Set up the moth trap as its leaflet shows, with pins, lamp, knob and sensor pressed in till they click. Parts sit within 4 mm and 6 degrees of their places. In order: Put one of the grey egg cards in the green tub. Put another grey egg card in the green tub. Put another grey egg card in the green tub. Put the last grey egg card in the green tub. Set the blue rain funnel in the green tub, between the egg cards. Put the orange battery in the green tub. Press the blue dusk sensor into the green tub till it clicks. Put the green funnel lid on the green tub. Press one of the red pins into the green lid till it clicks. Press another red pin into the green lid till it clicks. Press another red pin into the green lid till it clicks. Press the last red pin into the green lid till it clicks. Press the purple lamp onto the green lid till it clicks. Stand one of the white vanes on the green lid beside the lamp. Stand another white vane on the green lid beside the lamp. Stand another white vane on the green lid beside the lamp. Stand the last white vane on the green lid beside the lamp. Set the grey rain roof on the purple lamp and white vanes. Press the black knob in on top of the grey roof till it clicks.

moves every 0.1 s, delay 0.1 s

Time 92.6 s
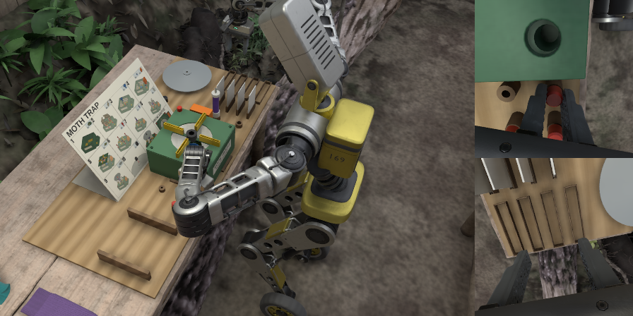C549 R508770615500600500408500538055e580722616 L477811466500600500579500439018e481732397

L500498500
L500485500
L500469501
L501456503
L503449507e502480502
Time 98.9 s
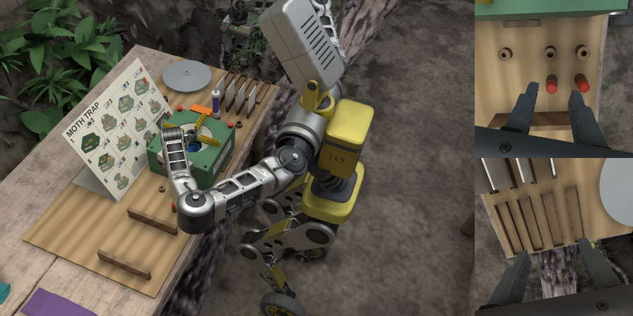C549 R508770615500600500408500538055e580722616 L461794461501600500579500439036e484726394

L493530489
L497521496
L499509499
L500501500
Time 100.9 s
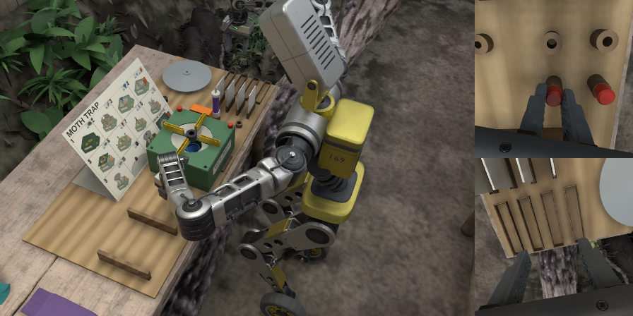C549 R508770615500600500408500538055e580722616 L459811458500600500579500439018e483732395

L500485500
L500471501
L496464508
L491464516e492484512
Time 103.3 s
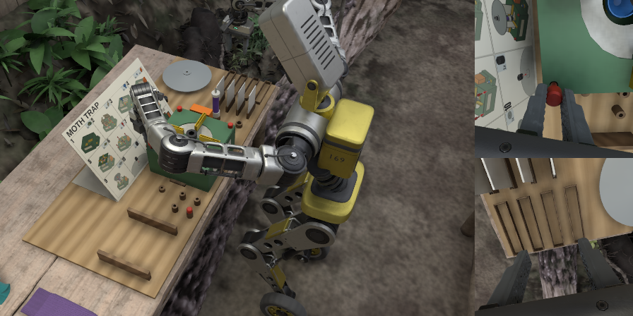C549 R508770615500600500408500538055e580722616 L437784501500600500579500439018e468721437

L499515500
L499514500
L499514500
L499510500
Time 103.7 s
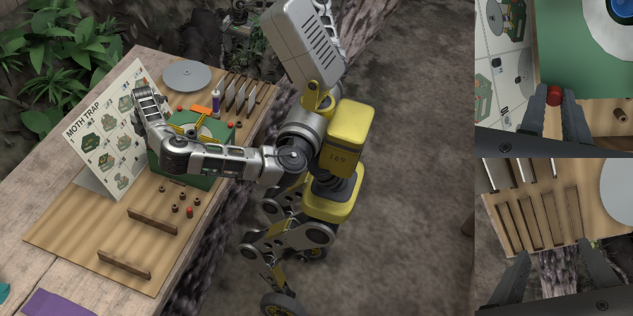C549 R508770615500600500408500538055e580722616 L437787501500600500579500439018e468722437

L499503500
L499500500
hold
hold
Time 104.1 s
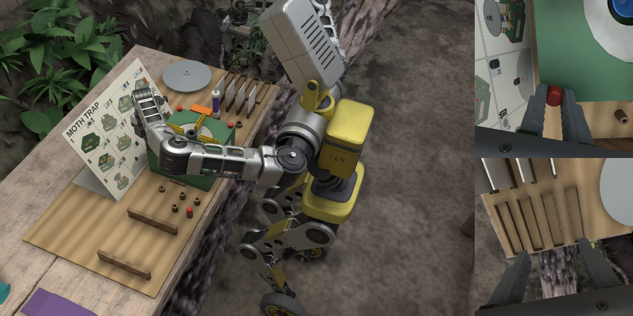C549 R508770615500600500408500538055e580722616 L437788501501600500579500439018e468722437

hold
L499500500500499501511
hold
L500500500500500500500
hold
L500493500
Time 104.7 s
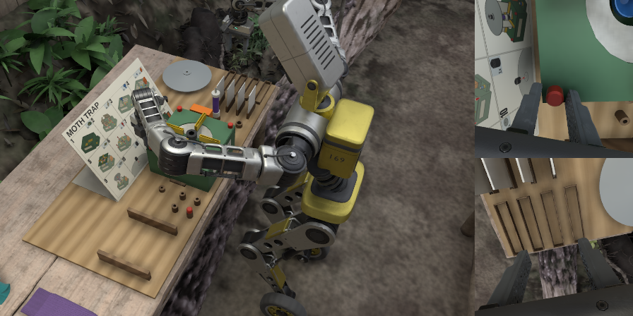C549 R508770615500600500408500538055e580722616 L437788501500600500579500439029e468722437

L501482499
L504477495
L510482487
L517493477
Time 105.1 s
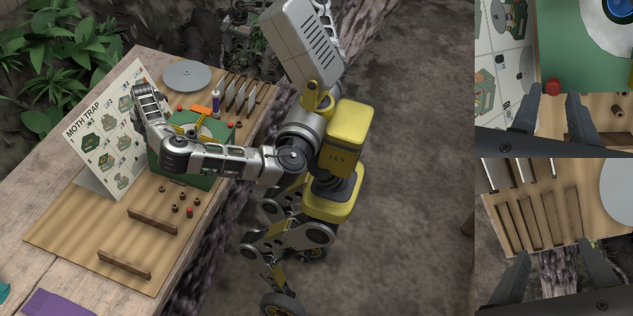C549 R508770615500600500408500538055e580722616 L438780499500600500579500439029e469719433

L524504469
L527513465500500499504e511501460
L527518464
L527521464500500500507
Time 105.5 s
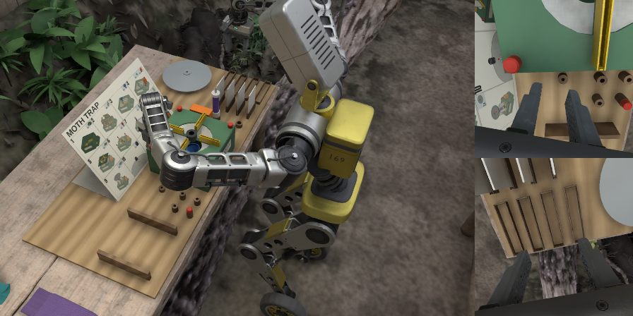C549 R508770615500600500408500538055e580722616 L448783485500600500579500439033e473719416

L527522465
L527523465
L527523465
L527523465
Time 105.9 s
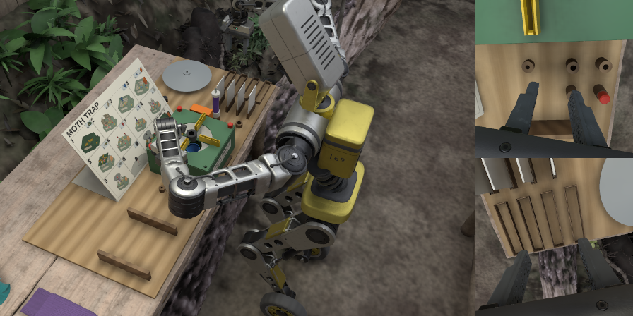C549 R508770615500600500408500538055e580722616 L459793469500600501579501439036e480725399

L526523466
L523520470
L518515477
L511509486
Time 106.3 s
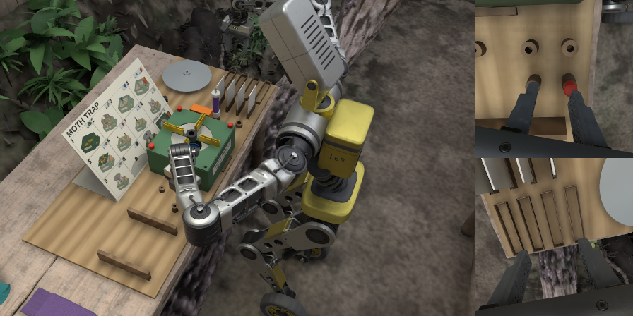C549 R508770615500600500408500538055e580722616 L469802455500600501579501439036e490731387

L504504494
hold
hold
L500508500
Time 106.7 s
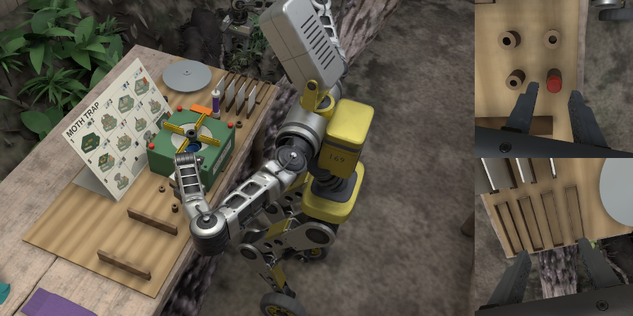C549 R508770615500600500408500538055e580722616 L471804453500600501579500439036e492732385

L500515500e496500504
L500517500e495499505
L500514501e496500503
L500509500e498503502
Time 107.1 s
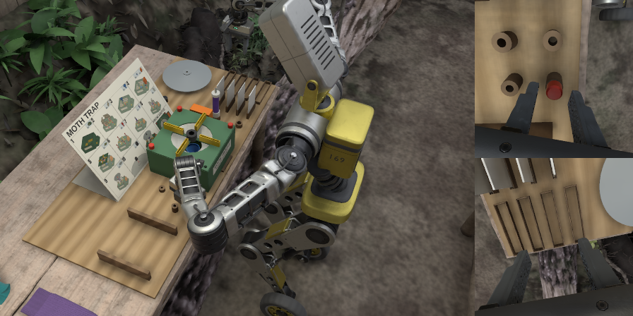C549 R508770615500600500408500538055e580722616 L471809453500600500579500439036e490732387

hold
L500500500
hold
L500500500500500500464
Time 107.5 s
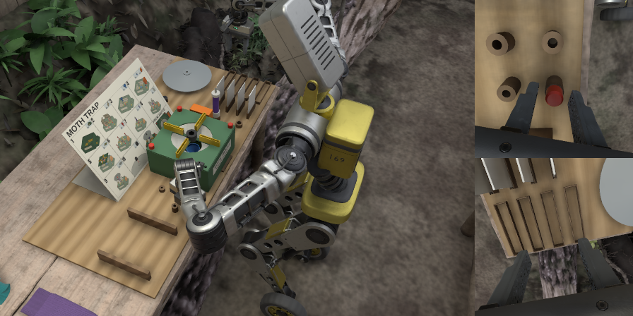C549 R508770615500600500408500538055e580723616 L471811453500600500579500439036e490733387

hold
hold
hold
R499500498 L500498500
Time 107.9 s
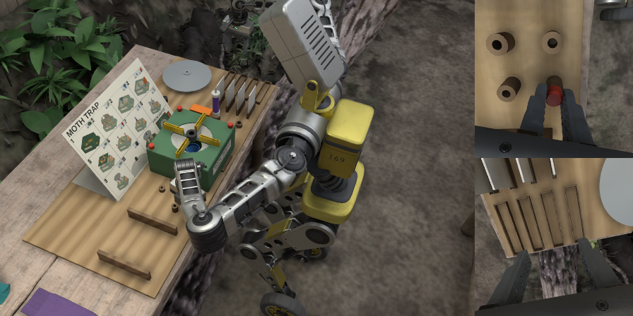C549 R508770615500600500408500538055e580723616 L471811453500600500579500439018e490733387

R494502486 L500486500
R489503471 L501472501
R485504459 L503463508
R482505452 L506459516
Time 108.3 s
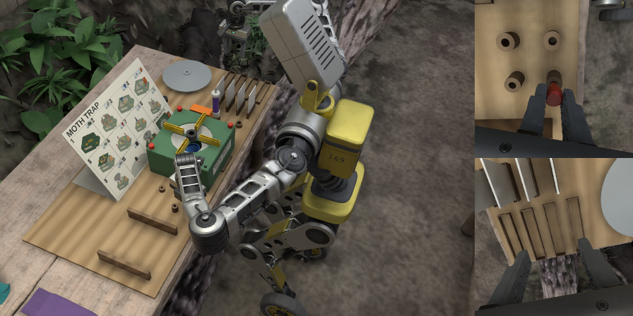C549 R503771604500600500408500538055e574722616 L472800454500600501579501439018e491731386

R480506449e469492491 L510460525
R480506449e467490488 L512463531
R481505449 L513467535e479473529
R482505451 L514470537e480472532
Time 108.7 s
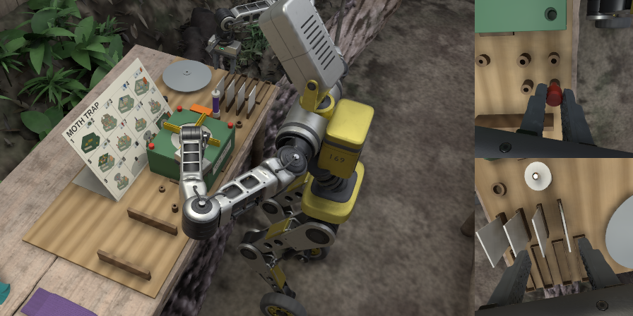C549 R494773582500600501408500538055e560718611 L477784467500600500579500439018e484722395

R485504460 L514476535e482479532
R489503471 L512484530e486484529
R494501484 L509497522e489492522
R498501495 L506507515
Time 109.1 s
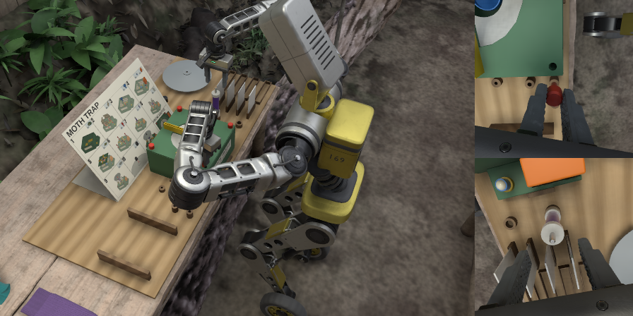C549 R489775569500600500408500538055e550716606 L483777480500600500579500439018e478714408

L503507507
hold
hold
L499506500
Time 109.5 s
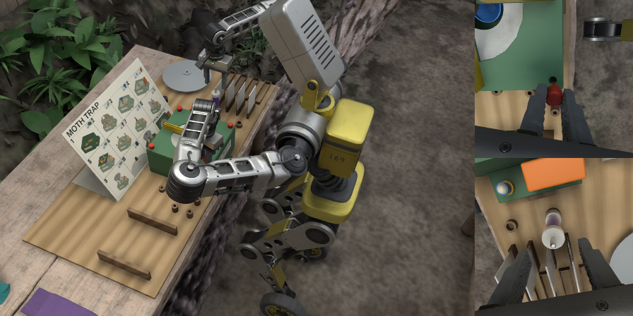C549 R488775569500600500408500538055e550716606 L484779481500600500579500439018e477714410

L499511501
L499512501
L500510500
L500510500
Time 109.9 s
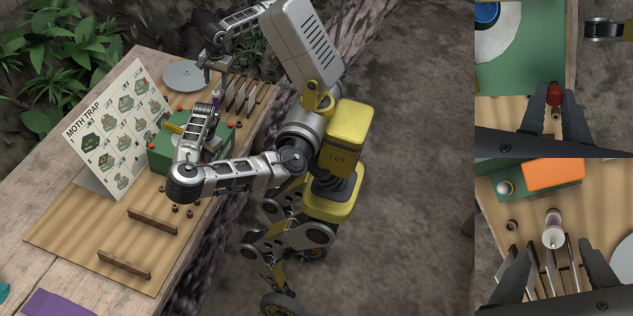C549 R488775569500600500408500538055e550716606 L483783482500600500579500439018e476716411

L500512500
L499515500
L500514500
L499512500
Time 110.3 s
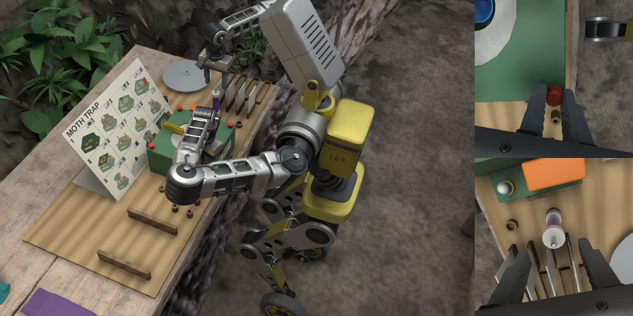C549 R489775569500600500408500538055e550716606 L483788481500600500579500439018e475719411

hold
L499502500
L499500500
L499499500
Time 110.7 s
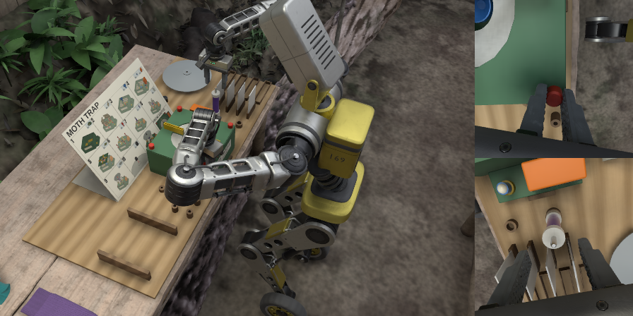C549 R489775569500600500408500538055e550716606 L483788481500600500579500439018e475719411

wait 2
R500509500
R500520500
R500524500
R500522500
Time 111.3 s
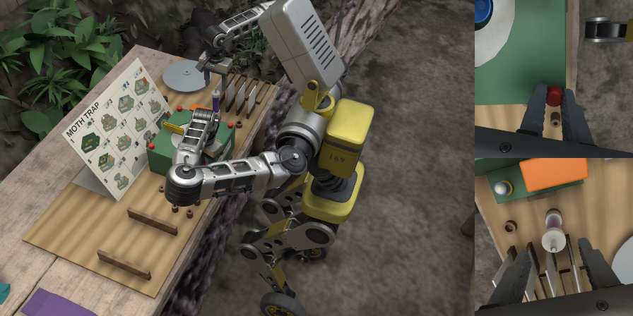C549 R488780569500600500408500538055e549719607 L483788481500600500579500439018e475719411

R500521500
R500519500
R500511500
hold
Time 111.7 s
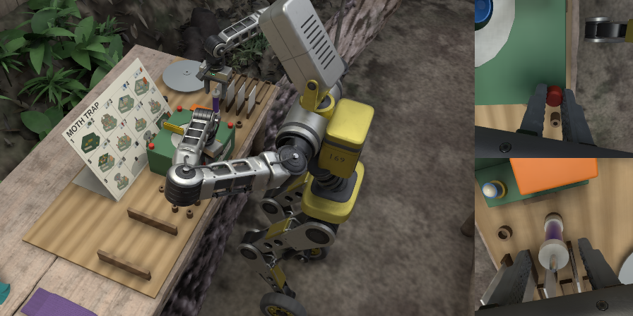C549 R489789569500600500408500538055e549723607 L483788481500600500579500439018e475719411

R500500500
R500500500500500500460 L499499500500500500511
R500500500500500500460
R500500500500500500462
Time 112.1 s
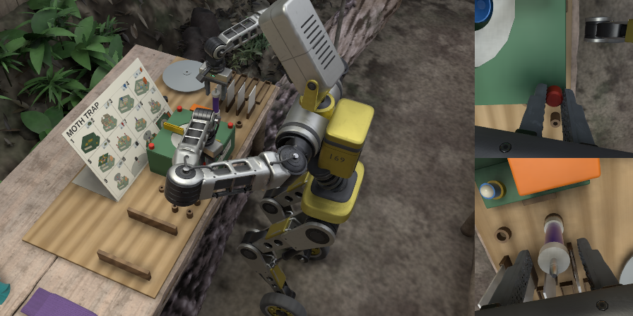C549 R489789569500600500408500538031e549723607 L483788481500600500579500439028e475719411

hold
R500498500 L501498500
R500485500 L499487499
R499469499 L495475496
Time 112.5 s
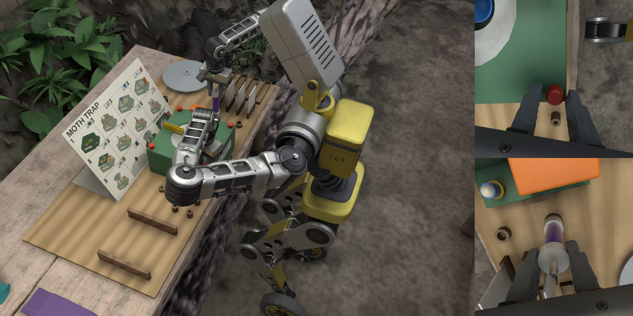C549 R489786569500600500408500538031e549722607 L483785481500600500579500439029e476718410

R499456496 L483474485e512493483
R498449493 L470479473e517499473
R495448486 L464481467
R493452479 L463481466
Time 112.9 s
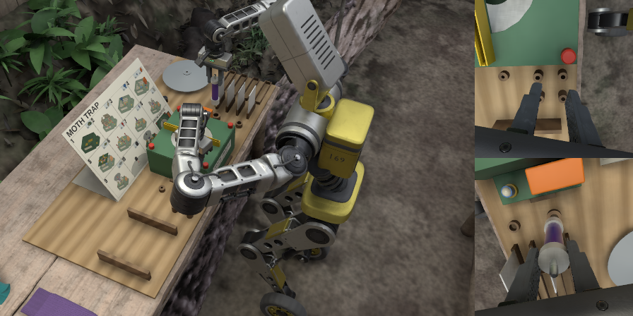C549 R487766565500600500408500538031e548713604 L472775472501600501579500439029e482717400

R491459470e483477478 L463481467
R488467462e479478472 L463481467
R486478455e475483468 L462481467499500501500
R485488451 L462481467
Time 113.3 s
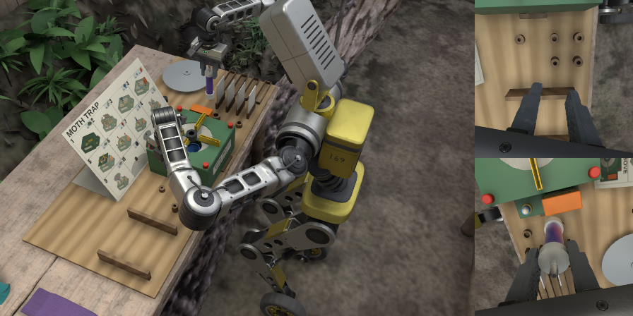C549 R482751550500600500408500538031e539704593 L455767458501600501579500439029e486719393

R484495449 L463481467
R484499449 L463482467
R484502449 L463482467
R485504451 L464482469e497492506
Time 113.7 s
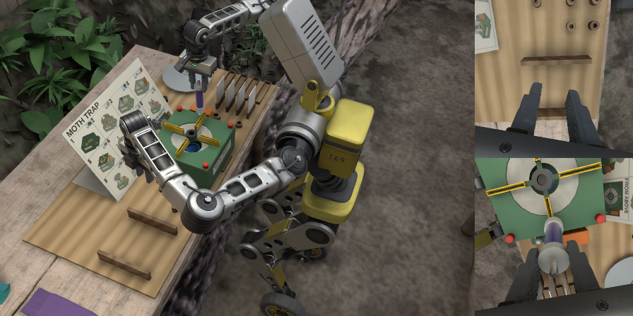C549 R474750528500600500408500538031e527703576 L438758444501600501579500439029e487719393

R488506460 L471485475
R491507472 L479489482
R495505486 L489495491
L496498498
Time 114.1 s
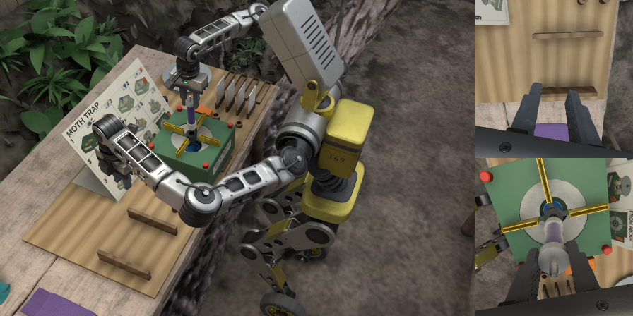C549 R470753515500600500408500538031e521704565 L428753436501600500579500439029e485717395

hold
L500500500
R500501500
R500505500
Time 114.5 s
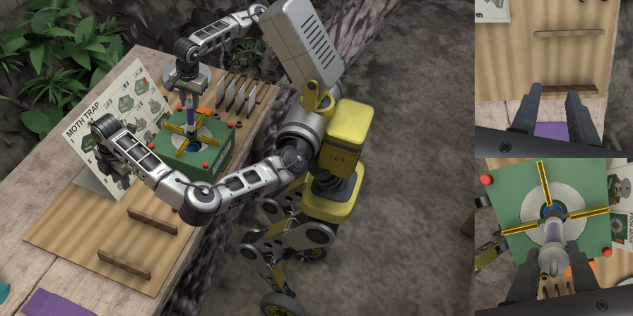C549 R470753515500600500408500538031e521704565 L428753436500600500579500439029e485716395

R500509500
R500510501
R500510500
R500511500
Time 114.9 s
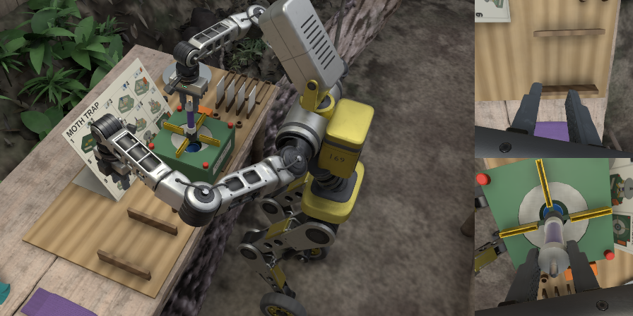C549 R470757515500600500408500538031e520706566 L428753436500600500579500439029e485716395

R500512500
R500512501
R500514500
R500515500
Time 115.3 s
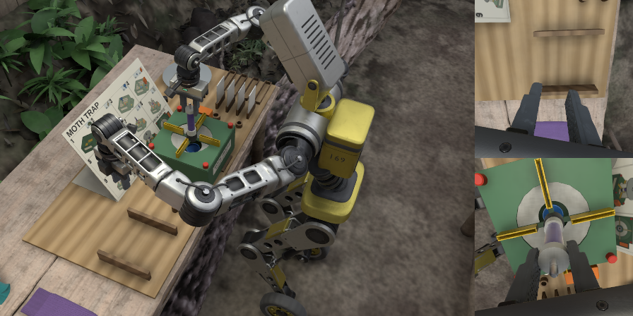C549 R470759515499600500408499538031e520707567 L429753436500600500579500439029e485716395

R500513500
R500506500
R501499500
R501498500
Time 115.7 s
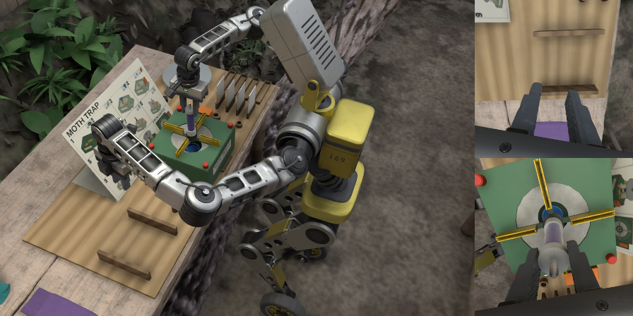C549 R470759515499600500408499539031e520707567 L428754436500600500579500439029e485717395

hold
hold
hold
hold
R500498500500500499513
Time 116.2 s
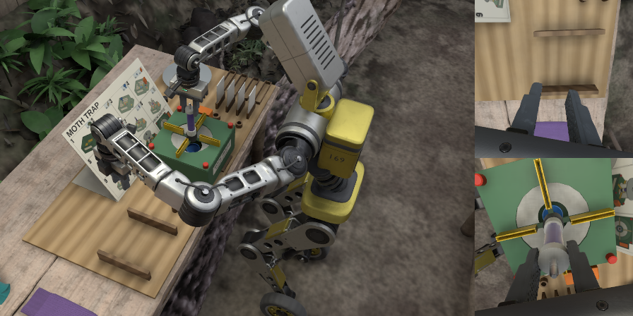C549 R470759515499600500408499539031e520707567 L428753436500600500579500439029e485716395

hold
hold
hold
R500493500
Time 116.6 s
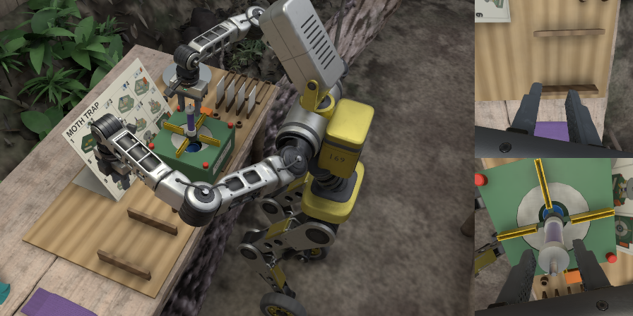C549 R470759515500600500408500539044e520707566 L428753436500600500579500439029e485716395

R500479500500500501500e505488496
R504474505
R510479512
R517493522499500500500
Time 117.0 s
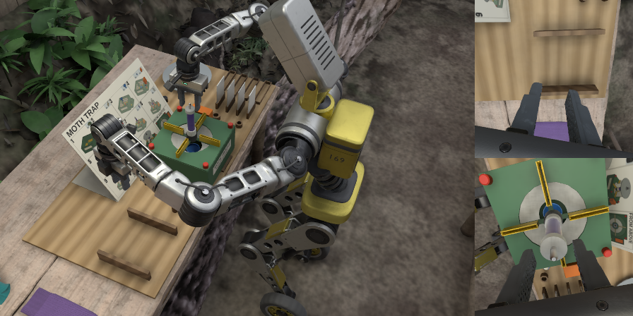C549 R471751516499600500408499538044e523702568 L428753436500600500579500439029e485717395

R525508531498500500500
R529517537497500501497
R530521538497500501500
R529521537497500500493
